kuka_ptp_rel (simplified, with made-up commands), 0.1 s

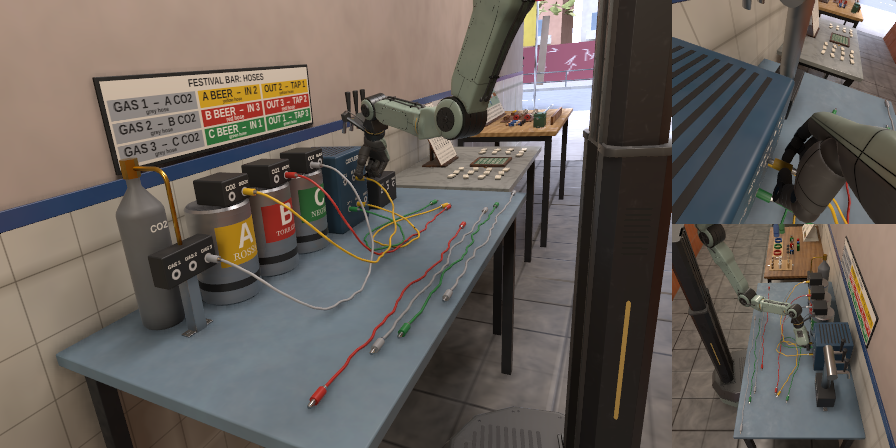R joints 40 19 81 -9 -78 72, 548 -395 961, 39 24 -89, -22 -91 -34, 1, tips 21 42 128, 25 69 131, 8 54 76, -14 52 67. Torso joints 838. Base. Camera 130 1064 1309, 32 -90 -31, -95 -31 -9

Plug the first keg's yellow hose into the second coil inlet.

PTP_REL {A1 -0.02, A2 0.23, A3 -0.37, A4 -0.02, A5 0.11, A6 0.03}
GRIP(0.0)
SET_thumb({thumb_x 0.8, thumb_y 2.2, thumb_z -1.3})
SET_index({index_x 1.2, index_y -1.9, index_z -1.0})
